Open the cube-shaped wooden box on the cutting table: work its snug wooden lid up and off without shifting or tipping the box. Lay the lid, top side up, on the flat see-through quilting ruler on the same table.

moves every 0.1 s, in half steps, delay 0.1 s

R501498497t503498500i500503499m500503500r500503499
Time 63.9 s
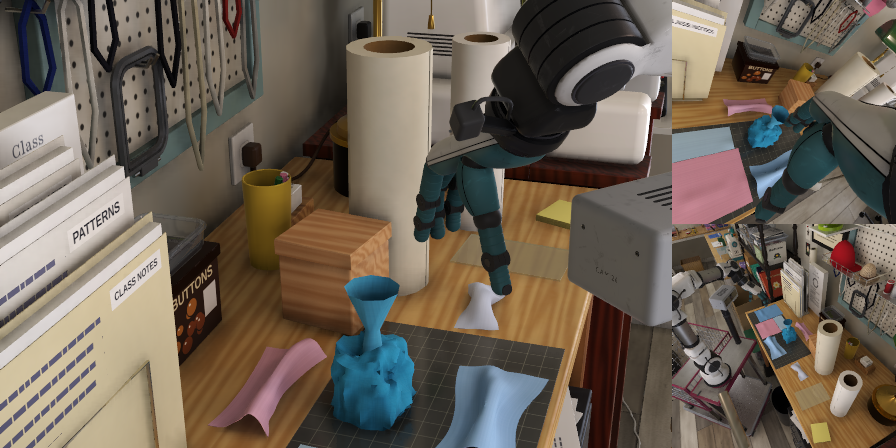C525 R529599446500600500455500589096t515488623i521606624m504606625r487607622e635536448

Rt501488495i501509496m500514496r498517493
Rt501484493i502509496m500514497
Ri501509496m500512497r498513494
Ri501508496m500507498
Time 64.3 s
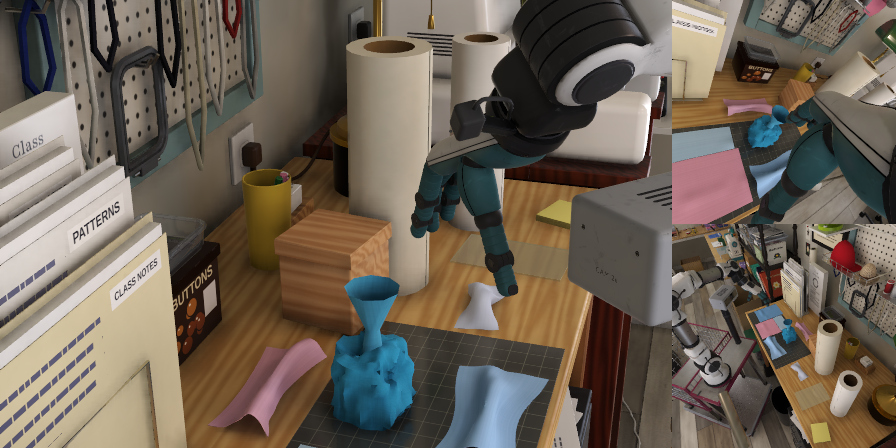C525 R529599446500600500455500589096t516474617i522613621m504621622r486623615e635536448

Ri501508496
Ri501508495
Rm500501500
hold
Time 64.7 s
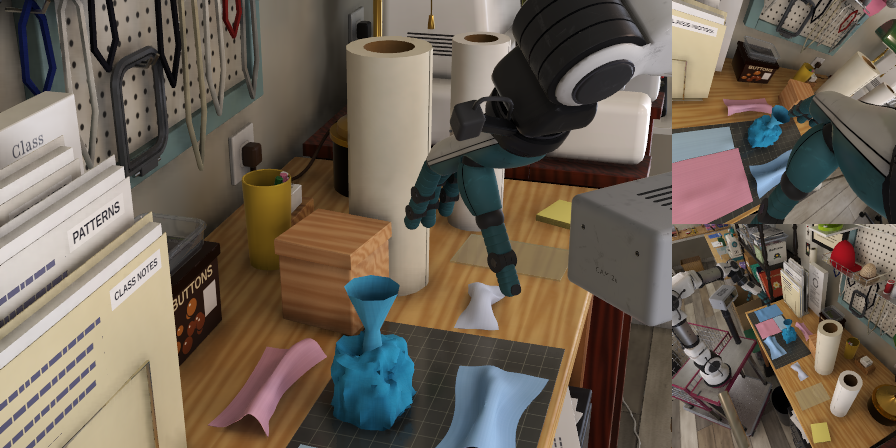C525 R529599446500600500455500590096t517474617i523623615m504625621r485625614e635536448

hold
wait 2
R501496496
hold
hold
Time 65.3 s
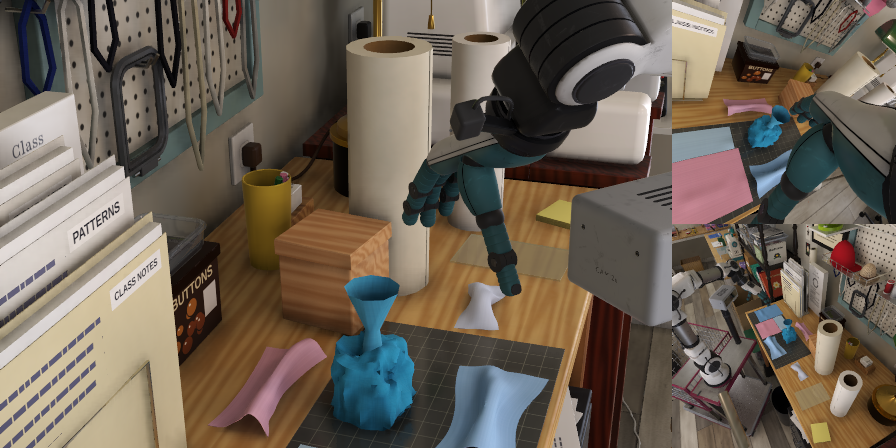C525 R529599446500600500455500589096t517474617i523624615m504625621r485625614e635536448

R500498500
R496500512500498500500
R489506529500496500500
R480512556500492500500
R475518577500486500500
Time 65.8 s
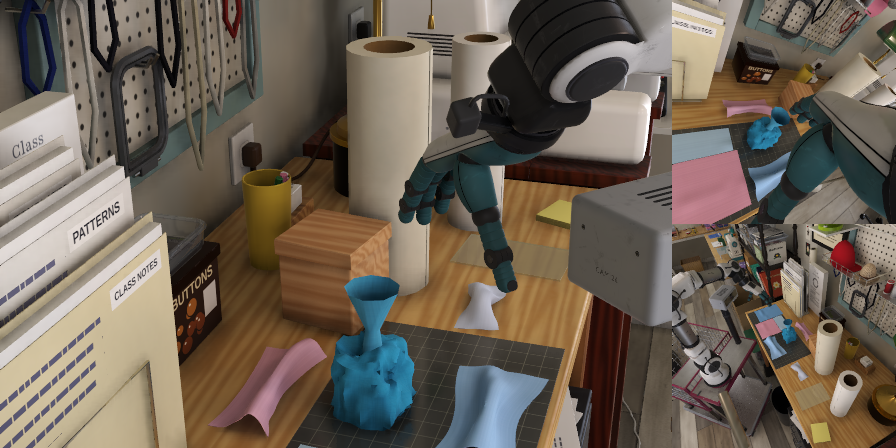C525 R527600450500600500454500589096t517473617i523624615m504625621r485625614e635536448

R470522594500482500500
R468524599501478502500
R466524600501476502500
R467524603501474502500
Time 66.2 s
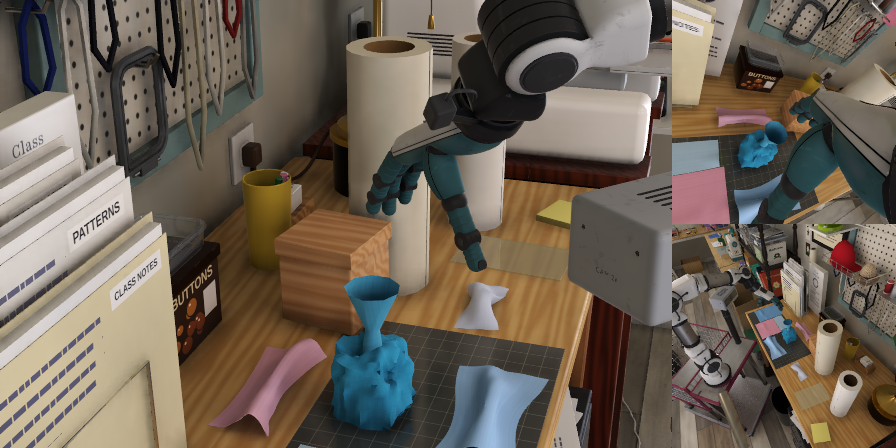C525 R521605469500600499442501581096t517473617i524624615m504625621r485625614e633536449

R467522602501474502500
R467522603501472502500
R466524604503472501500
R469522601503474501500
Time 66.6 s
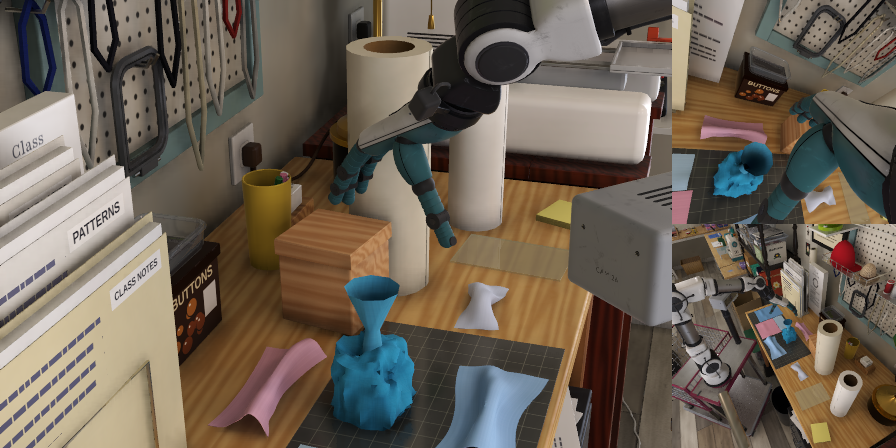C525 R513611493501600500426501567096t517473617i524624615m504625621r485625614e625536452

R467522603501474502500
R467522603501474502500
R465522602501476502500
R465522602501480502500
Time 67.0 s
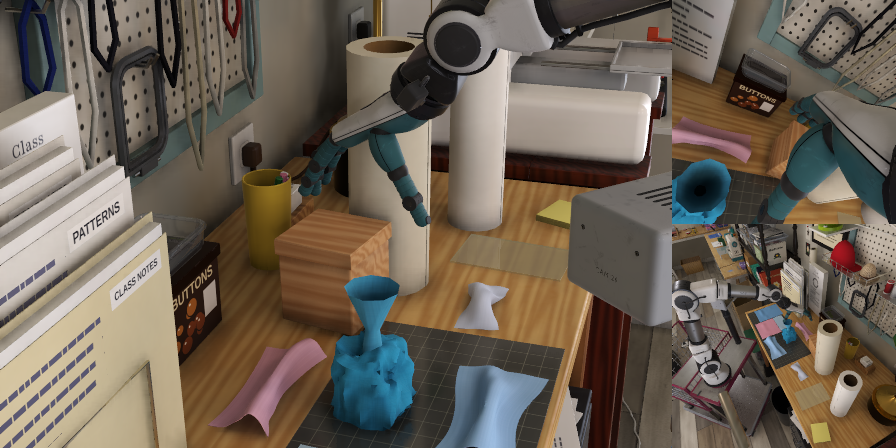C525 R507615512500600500416500554096t517473617i524624615m504625621r485625614e612539458

R467524602501484502500
R468526599501486502500
R470530594e438532559
R473536582e445534552
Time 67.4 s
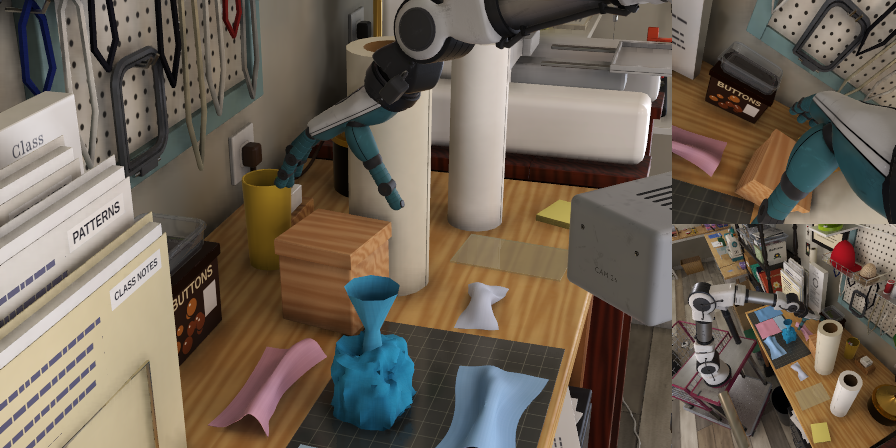C525 R499622536500600500410500544096t517473617i524624615m504625621r485625614e599545471

R481534554
R490530531
R496514508
hold
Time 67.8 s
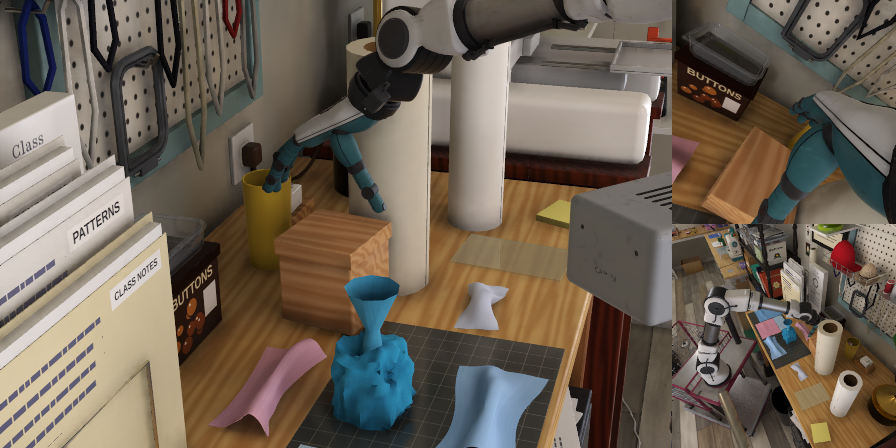C525 R496628544500600500410500544096t517473617i524624615m504625621r485625614e593549477

hold
hold
hold
R502512499
R504526499
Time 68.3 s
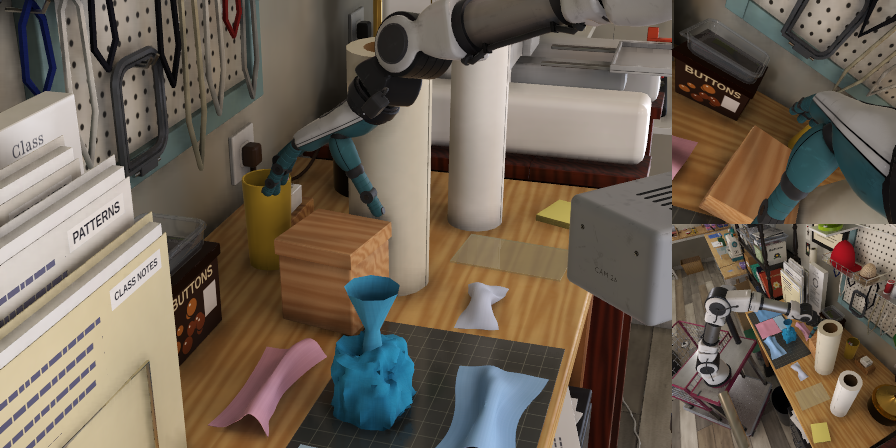C525 R496628544500600500410500544096t517473617i524624615m504625621r485625614e593549477

R503540497
R503542497
R501542497
R501532497
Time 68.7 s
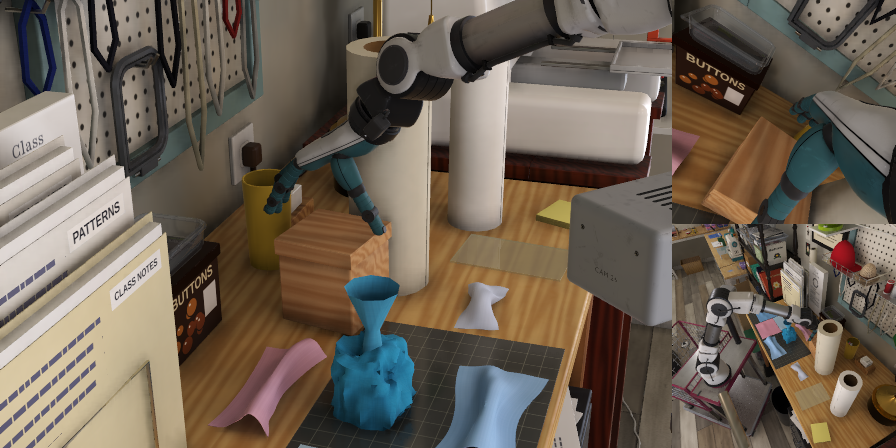C525 R496637544500600500410500544096t517473617i524624615m504625621r485625614e592550479

R501516497
hold
R499496498
hold
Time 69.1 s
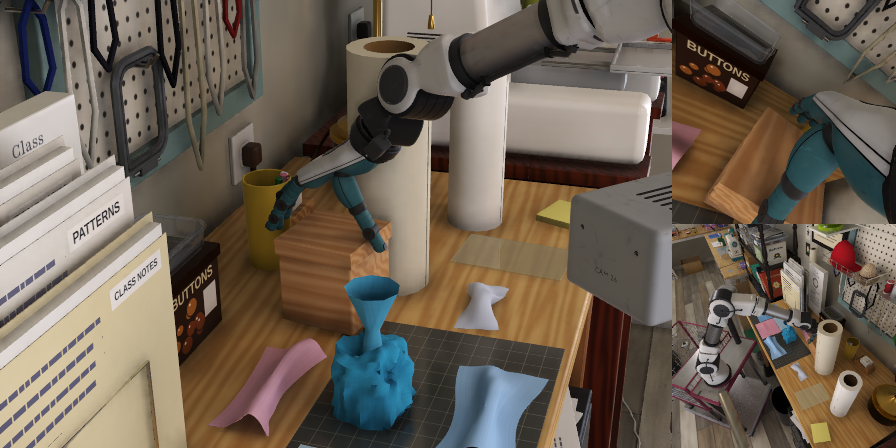C525 R496640544500600500410500544096t517473616i524624615m504625621r485625614e591550480

Rt499504502m500492502r501493504
Rt499514506m500487504r502488506
Rt496517506m500487504r501488506
Rt493519505m500487503r501488505
Rt491514502m500487502r500490503
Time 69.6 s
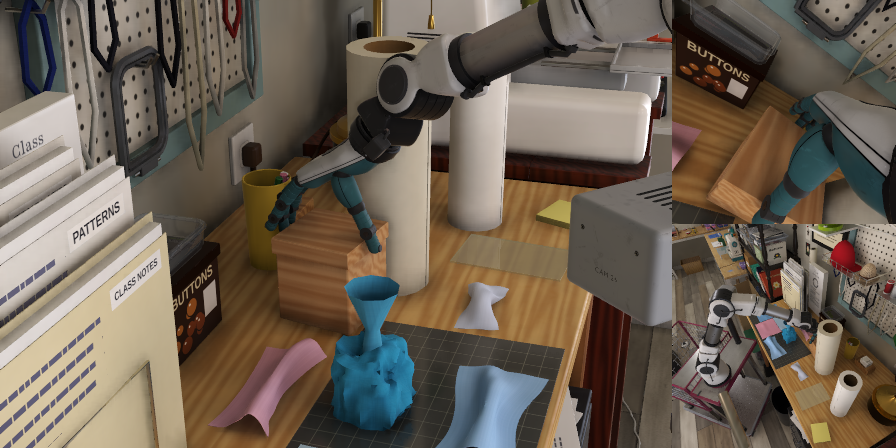C525 R496640544500600500410500544096t514486622i524624615m504612625r487613620e591550480

R501498497t497506501m500487502
Rt504504501m500487502r501490503
Rt509505502m500487502r501487503
Rt511506502m501487501r502487503
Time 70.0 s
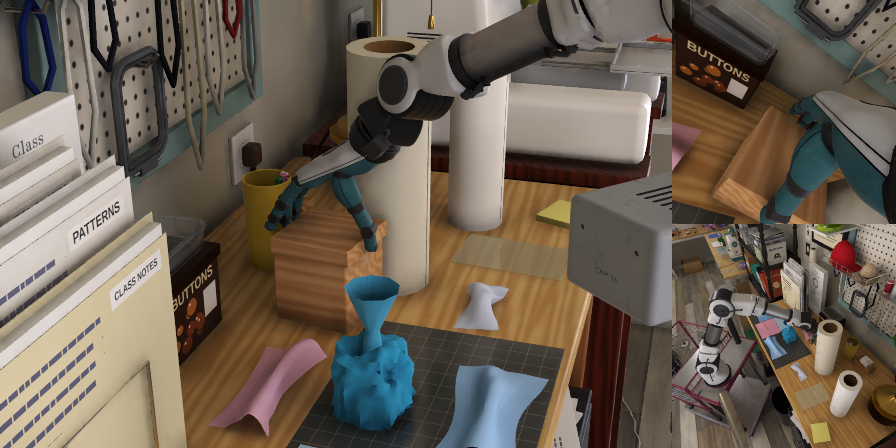C525 R496640544499600500410499544096t513485621i524624615m503606626r487606622e591550480

Rt507507502m501487501r502489502
Rt499508502m501487501r502491501
hold
hold
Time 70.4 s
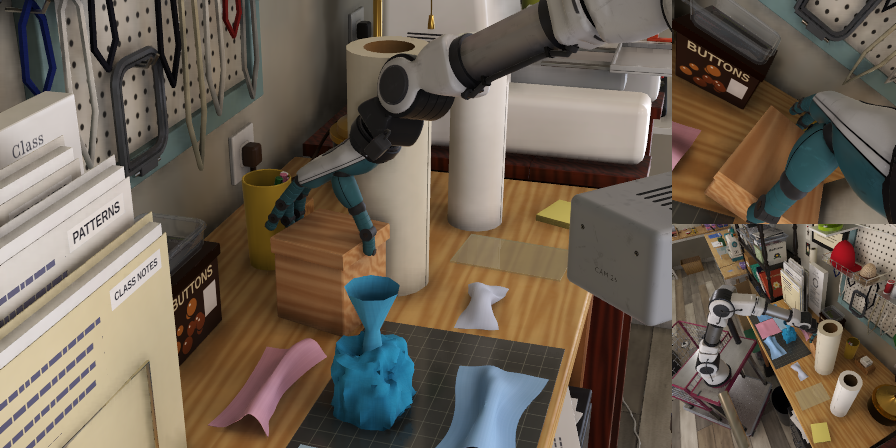C525 R496640544499600500410499544096t522484621i524624615m504603626r488601623e591550480

R501490497
R499482498
R499476498
R499476498
R501468497
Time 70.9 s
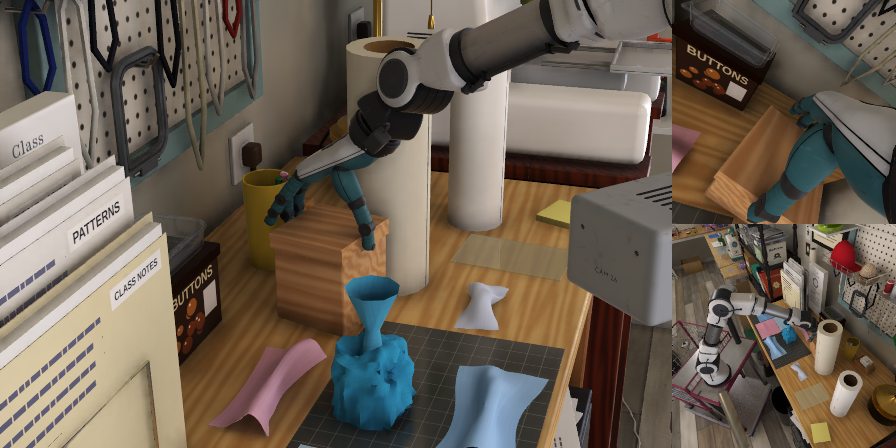C525 R496637544499600500410499544096t522485621i524624615m504604626r488602623e592550479

R501462497r501491501
R502460499
R502466499
R501480497
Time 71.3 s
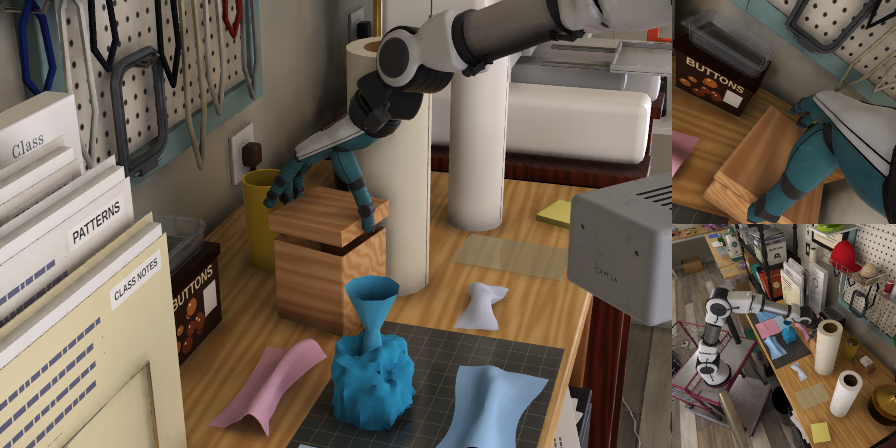C525 R496630544500600500410500544096t522485621i524624615m504604626r488602623e593549477

hold
R499496498
hold
R503494497
R507490485500504500500
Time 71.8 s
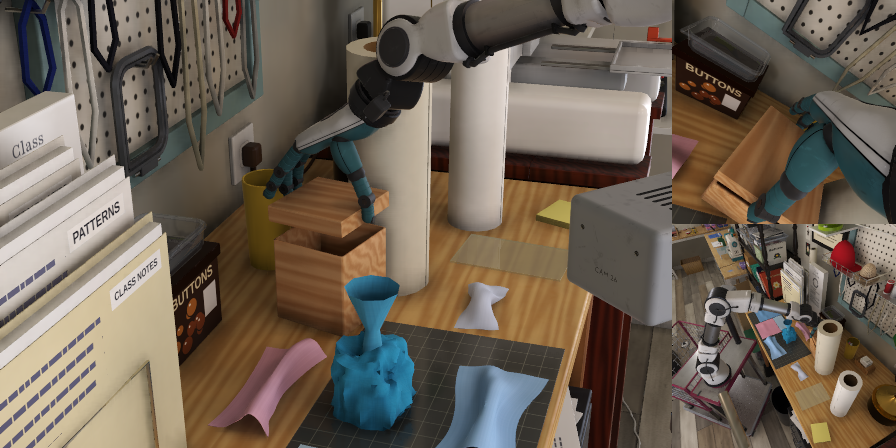C525 R496629544500600500410500544096t522485621i524624615m504604626r488602623e594548477

R516480469500508500500
R530468447502516499500
R546458432502522499500
R561458427500528500500
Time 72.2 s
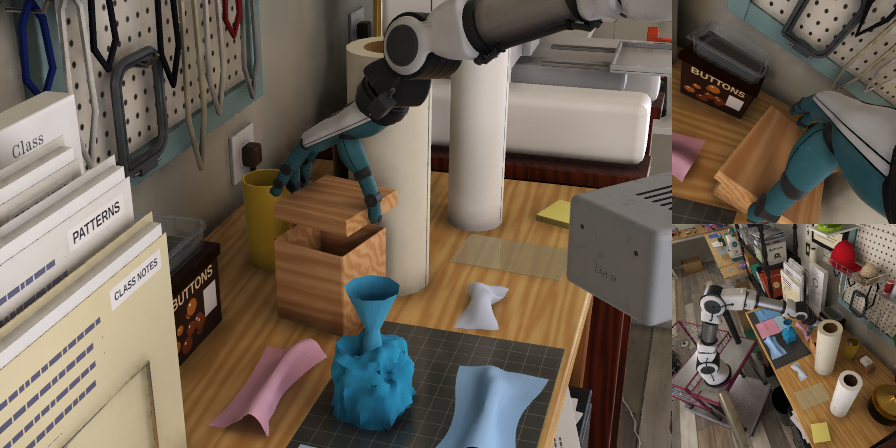C525 R502624535500600501415499553096t522485621i524624615m504604626r488602623e600543467

R573462433500534500500
R583474448502536499500
R590486465502538499500
R590502489502538499500
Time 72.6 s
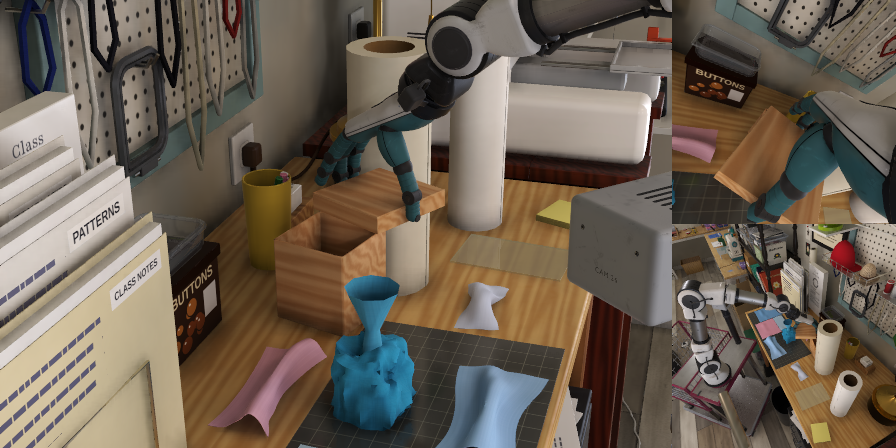C525 R518619524499600501431498572096t522485621i524624615m504604626r488602623e616538456

R584512508502536499500
R580520522501538497500
R575522530499538498500
R565526538500536500500
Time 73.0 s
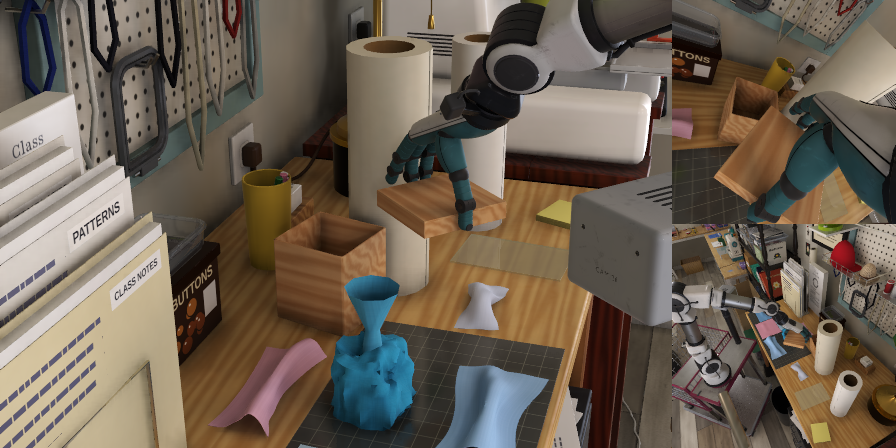C525 R533622527499600502450498586096t522485621i524624615m504604626r488602623e625536455

R561528544502536499500
R556532550502536499500
R555534557502538499500
R550538562502538499500
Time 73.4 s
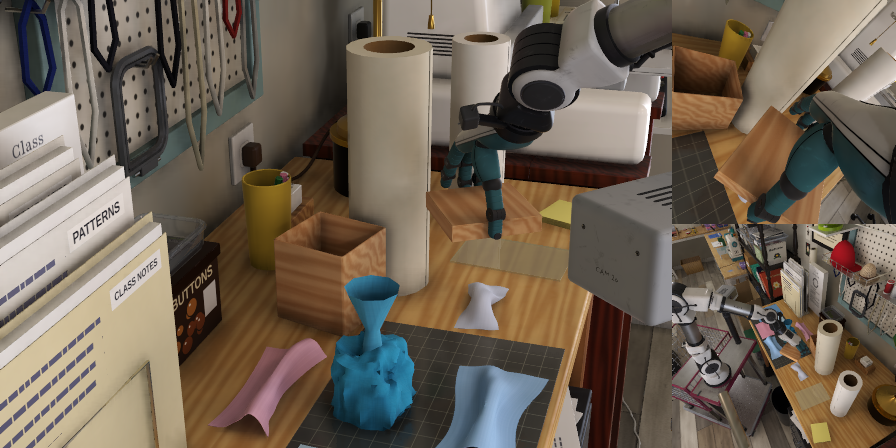C525 R547630539499600502477498597096t522485621i524624615m504604626r488602623e622537456

R549540570502538499500
R547542577502538499500
R545546584502536499500e416522526
R539548588502534499500
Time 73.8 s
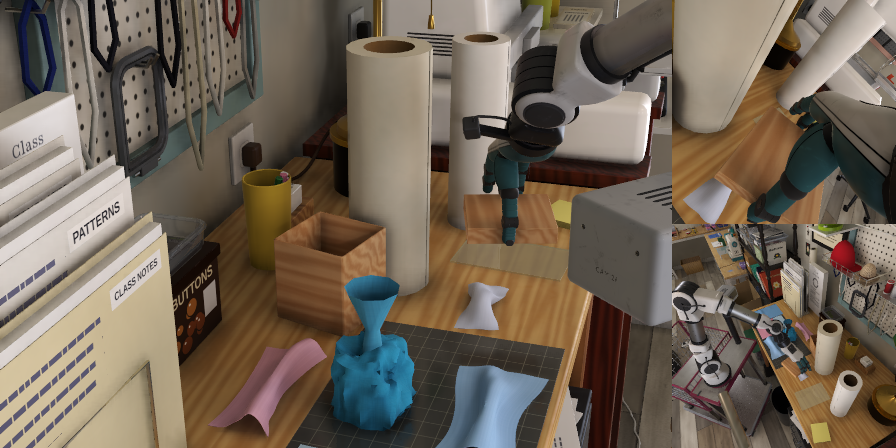C525 R557639555501600503504497600096t522485621i524624615m504604626r488602623e609540460

R532548593503528501500
R526548595503520501500
R518550591
R507552576502502499500
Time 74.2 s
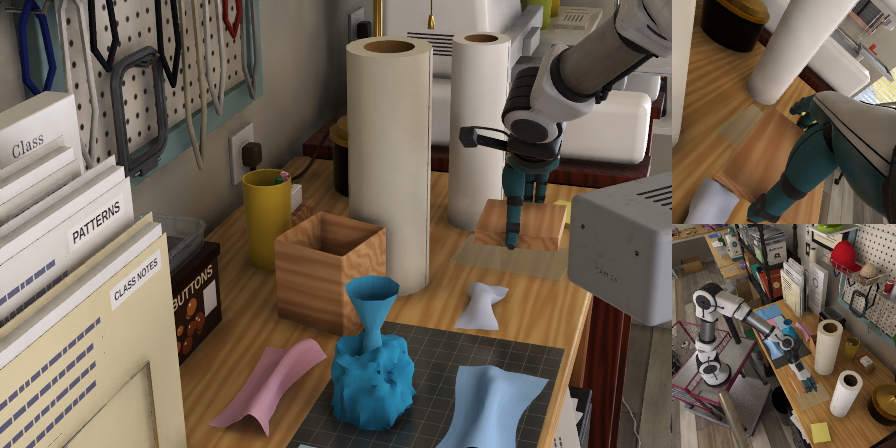C525 R562649572500600503519497598096t522485621i524624615m504604626r488602623e593547472

R499552562
R495542534
R498532511
R497524499
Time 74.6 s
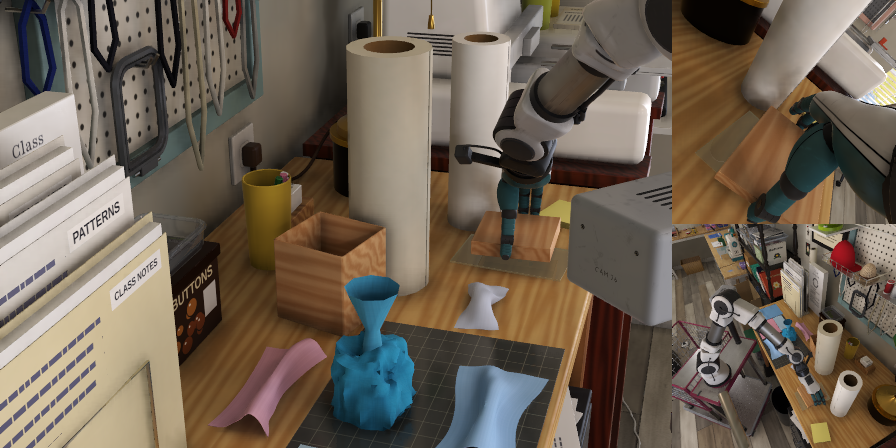C525 R562660584501600504519496598096t522485621i524624615m504604626r488602623e585554480

R499518498
R501510497
hold
hold
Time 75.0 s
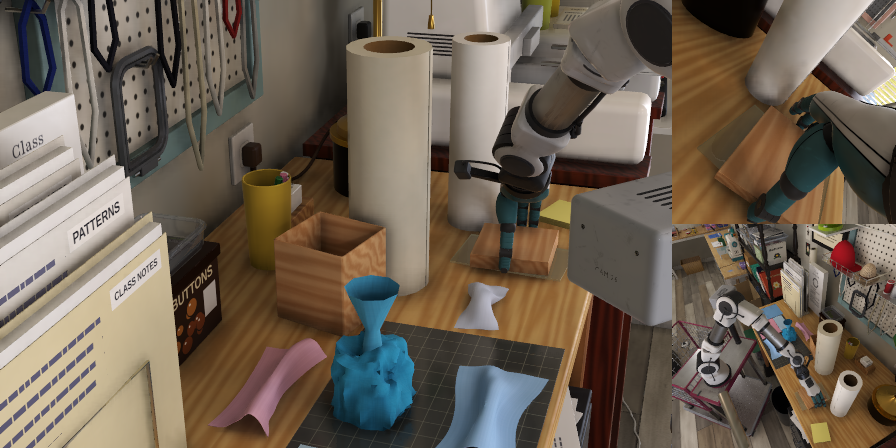C525 R562663584501600504519496598096t522485621i524624615m504604626r487602623e583555481

hold
Rt492491496m500513497r499512496
Rt491488495r498512496
Rm500513497r498512496
Rt497493496m500511496r498512495
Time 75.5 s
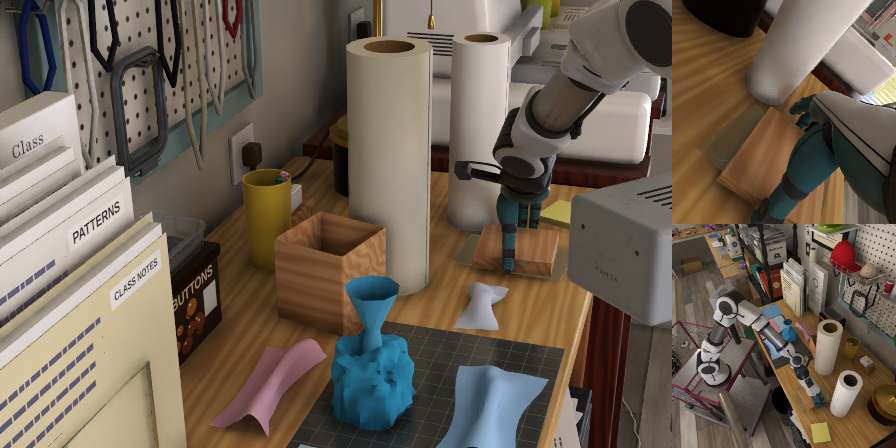C525 R562663583501600504519496598096t515475618i524624615m504614624r486612619e583555480

Rt497495497m500508498r500510496
Rt498497498m500506498r500508497
Rt499499499r500504498
Rt499500500
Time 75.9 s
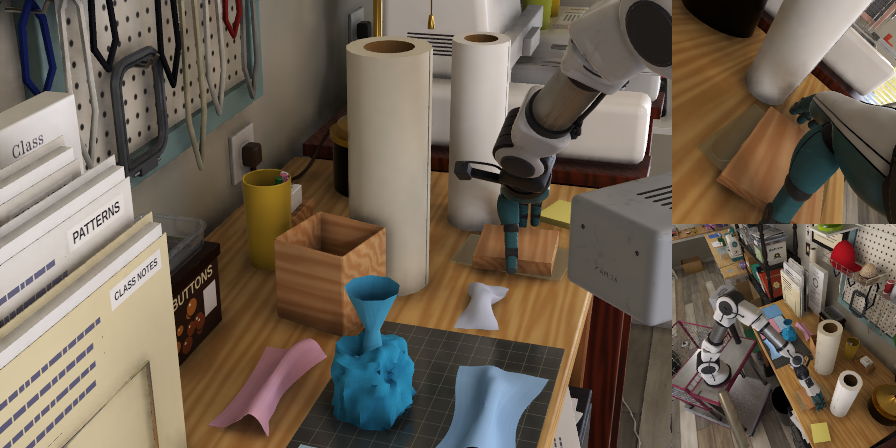C525 R562663583501600504519496598096t512471615i524624615m504624621r485624615e583555480

hold
Rt500501501
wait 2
R499482498
R500462494
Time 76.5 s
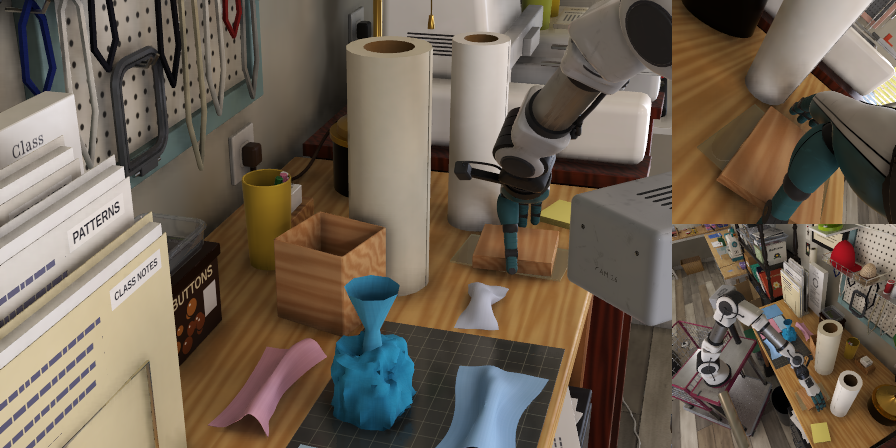C525 R562662584501600504519496598096t512475617i524624615m504624621r485625614e584555480

R500438483
R499426468
R501424444
R502430423
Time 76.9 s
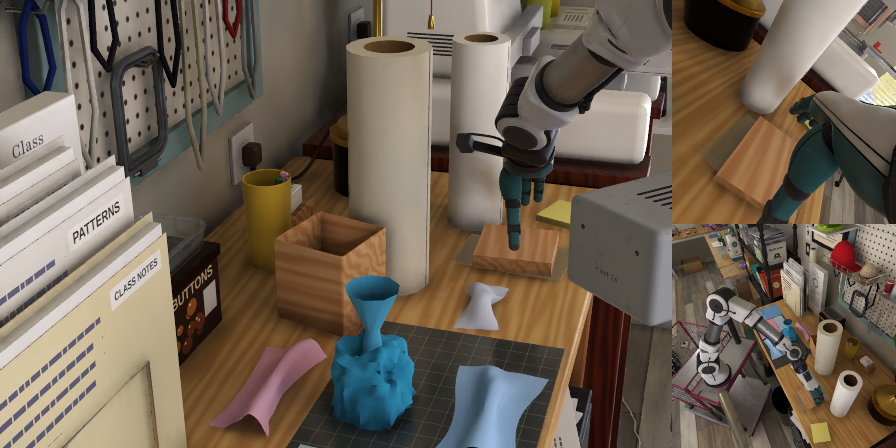C525 R562649578501600504519496598096t512475617i524624615m504625621r485625614e592548473

R500438413
R500446419
R501458438
R502470459
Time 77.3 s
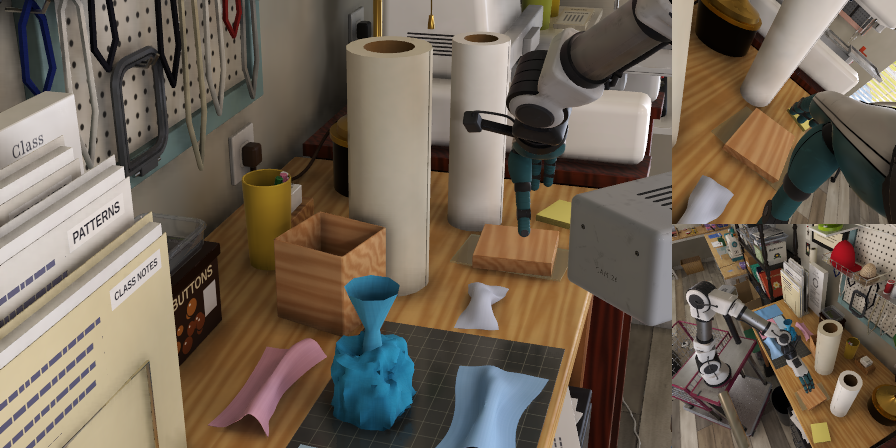C525 R562638562500600504519496598096t512474617i524624615m504625621r485625614e605541462

R501486478
hold
hold
hold
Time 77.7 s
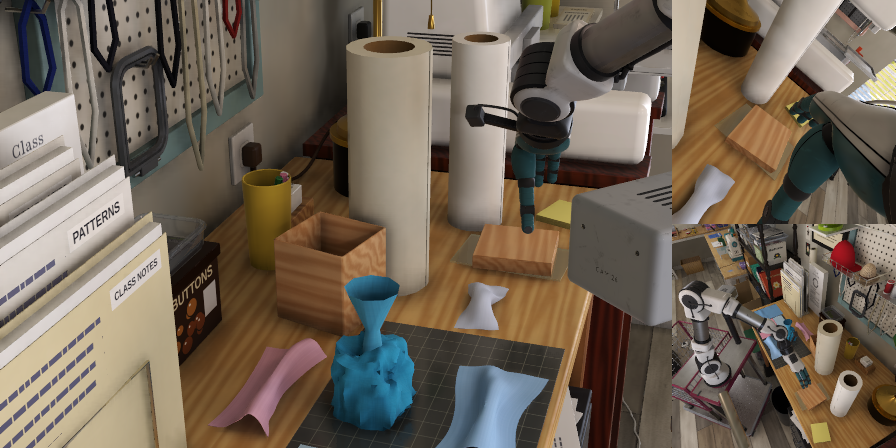C525 R562636560501600504519496598096t512474617i524624615m504625621r485625614e608540460

hold
R501496497
hold
hold
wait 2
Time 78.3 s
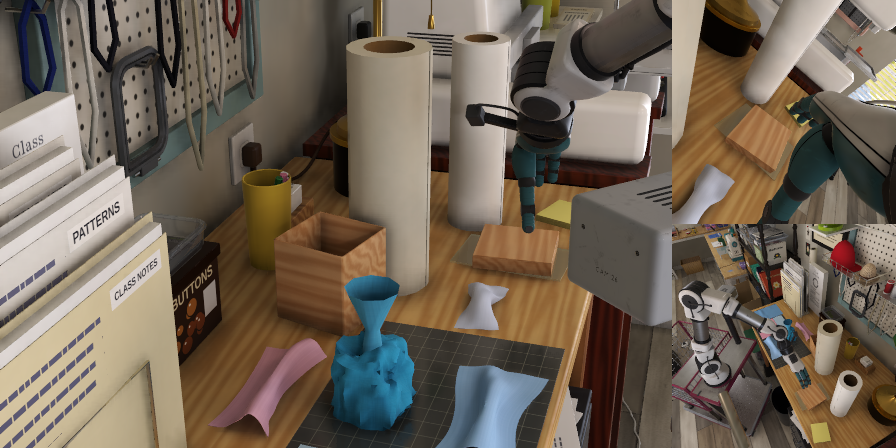C525 R562636559501600504519496598096t512474617i524624615m504625621r485625614e608540460

hold
hold
hold
hold
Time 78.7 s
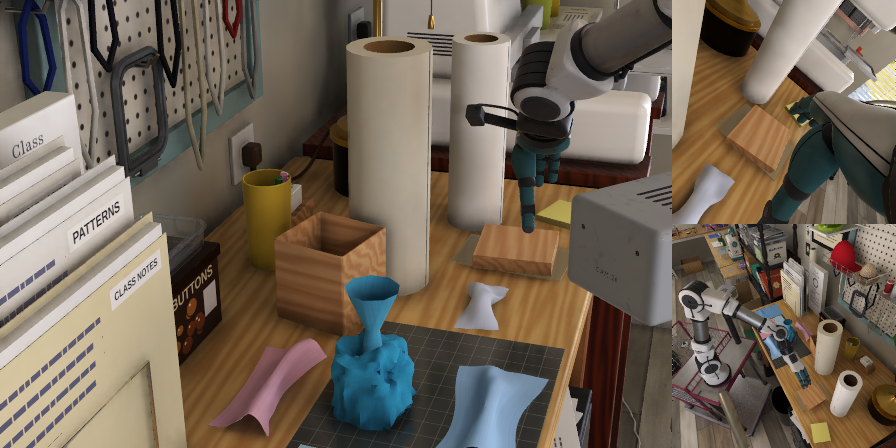C525 R562636559501600504519496598096t512474617i524624615m504625621r485625614e608540460

hold
hold
hold
hold
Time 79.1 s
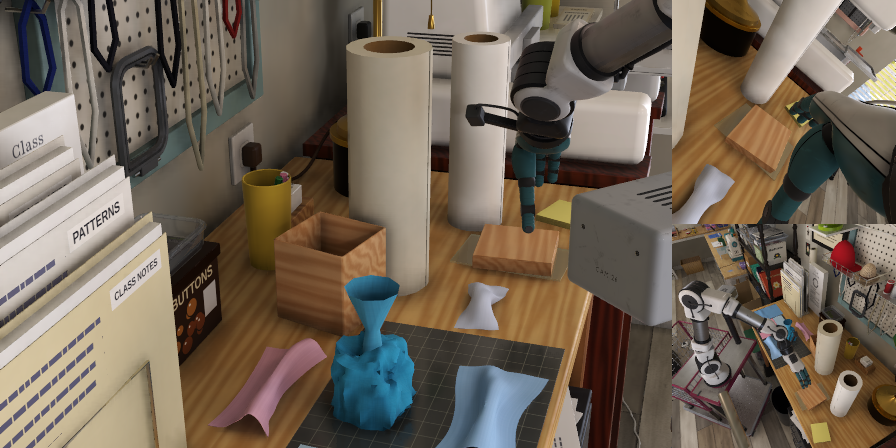C525 R562636559501600504519496598096t512474617i524624615m504625621r485625614e608540460

done
